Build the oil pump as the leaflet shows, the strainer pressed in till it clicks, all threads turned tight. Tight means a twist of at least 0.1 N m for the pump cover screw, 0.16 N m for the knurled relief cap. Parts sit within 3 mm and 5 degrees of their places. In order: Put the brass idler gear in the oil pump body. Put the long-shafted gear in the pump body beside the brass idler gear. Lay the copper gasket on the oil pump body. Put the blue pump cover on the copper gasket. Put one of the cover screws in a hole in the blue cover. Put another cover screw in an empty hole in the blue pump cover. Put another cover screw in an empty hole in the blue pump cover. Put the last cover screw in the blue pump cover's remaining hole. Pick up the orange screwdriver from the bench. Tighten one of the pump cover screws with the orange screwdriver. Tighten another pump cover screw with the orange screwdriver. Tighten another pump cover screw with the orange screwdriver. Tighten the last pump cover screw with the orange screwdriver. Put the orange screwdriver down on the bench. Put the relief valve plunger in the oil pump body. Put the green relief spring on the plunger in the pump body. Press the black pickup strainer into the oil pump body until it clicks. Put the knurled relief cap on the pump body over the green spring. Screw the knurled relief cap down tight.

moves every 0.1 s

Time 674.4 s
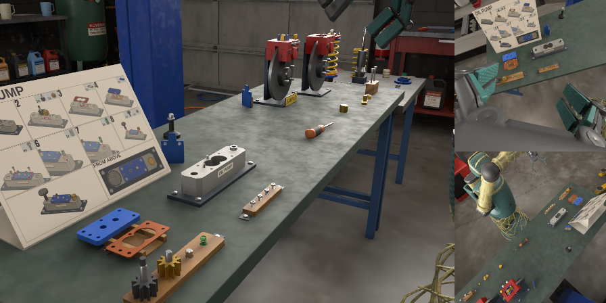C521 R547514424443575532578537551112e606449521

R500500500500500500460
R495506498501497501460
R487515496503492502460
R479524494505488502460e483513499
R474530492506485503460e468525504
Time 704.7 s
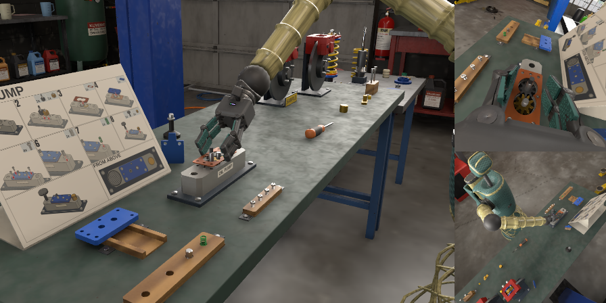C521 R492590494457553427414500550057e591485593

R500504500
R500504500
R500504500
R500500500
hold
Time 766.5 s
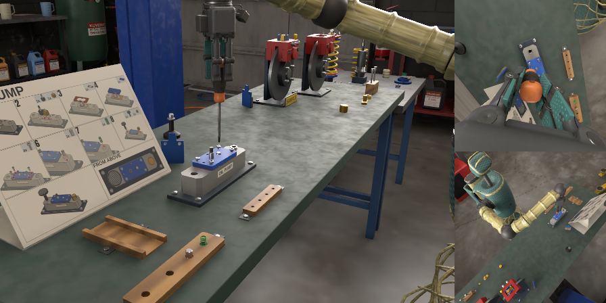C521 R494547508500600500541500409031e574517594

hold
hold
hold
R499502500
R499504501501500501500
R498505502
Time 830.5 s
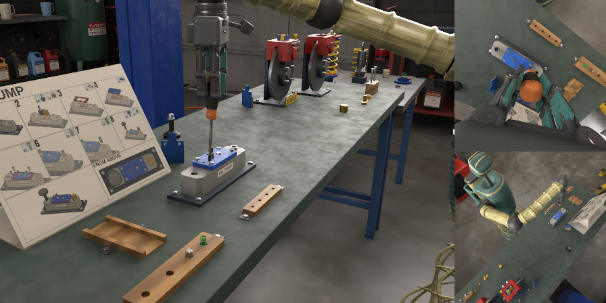C521 R491551483499600500484500401031e566516575

R501499501500450500500
R500499500500469500500
R500500500501489500500
hold
R501500500500500500500
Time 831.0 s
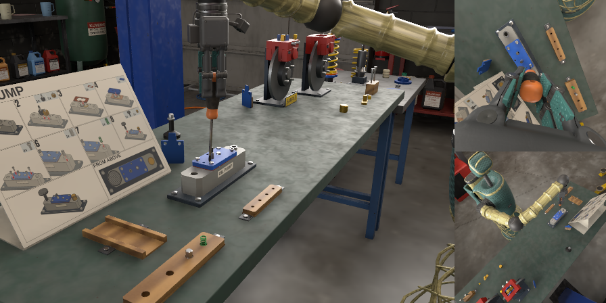C521 R491551483499600501522501402031e565518575

hold
R501499500
R502499499
R502502500
R501505501
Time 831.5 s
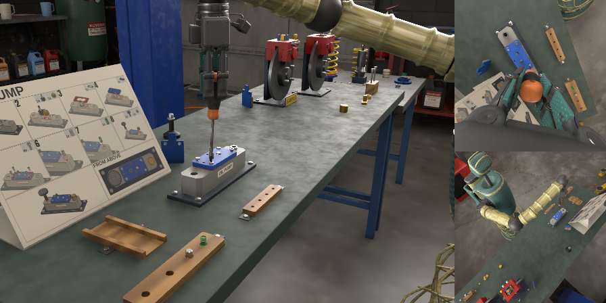C521 R492551483499600501521501402031e565518576

R500504500
R500504499501503500500
R500504499501521500500
R500504499500542500500
R499504500500552500500
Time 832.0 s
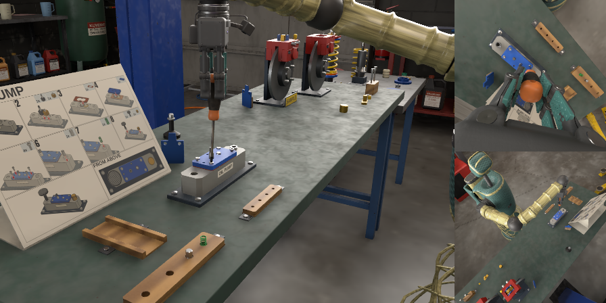C521 R492551483499600499481499402031e566516576

R499504499501554500500e502492498
R499504499501554500500
R499504500502554500500
R499504501502554499500
R499504500501554499500
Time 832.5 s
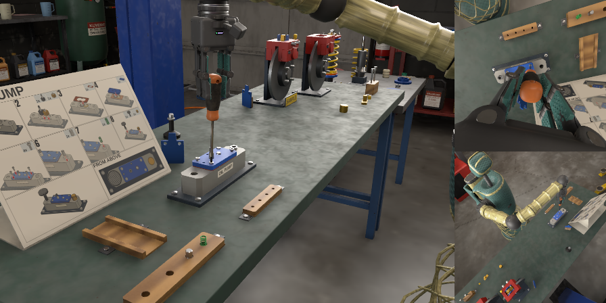C521 R492551482499600499408498462031e568511576

R499504500501554499500
R499504500501554499500
R499504501501554499500
R499504501501554499500
R499504501501553499500e503489495
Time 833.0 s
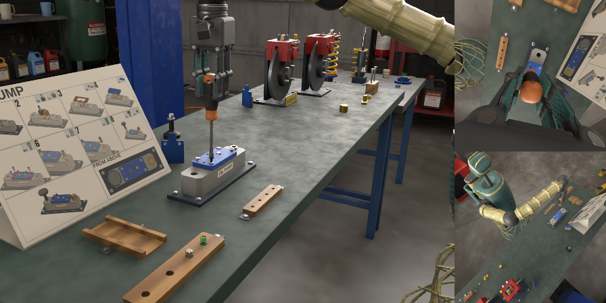C521 R491551483499600500417499556031e570502574

R499504501500554499500
R498504501500554500500
R499504501501554500500
R499504501502554500500
R499504501502554500500
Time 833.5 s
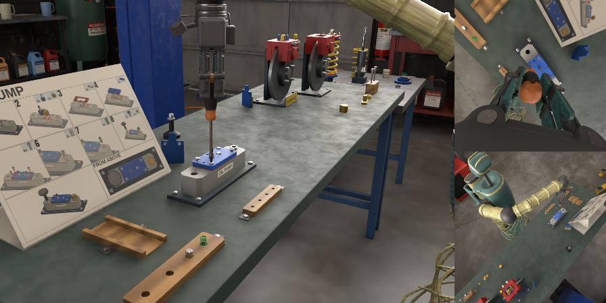C521 R491552483500600499501501600031e573495571

R499504502502554500500
R500503502502554500500
R500503502502554499500
R500503502502554499500
R501503502502554499500
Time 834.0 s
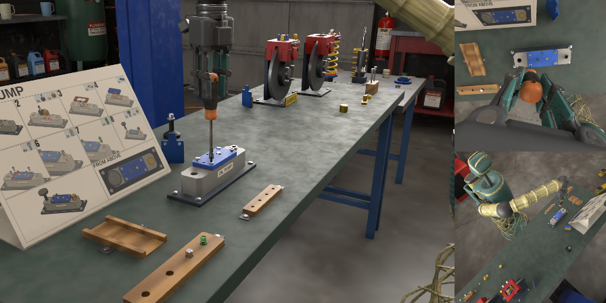C521 R491552483499600499584502554031e578485567

R501503501501550499500
R501500501501532499500
R500497500
R500495501501502499500
R501495500501497499500
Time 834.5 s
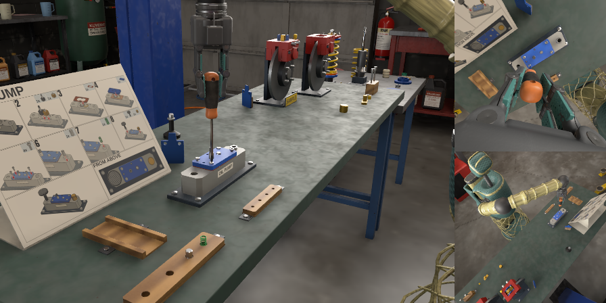C521 R491551484500600500598500519031e581479563

R500498499501478500500
R500500499500458500500
R499501500500449500500
R499500500500447500500
R500500498501447500500
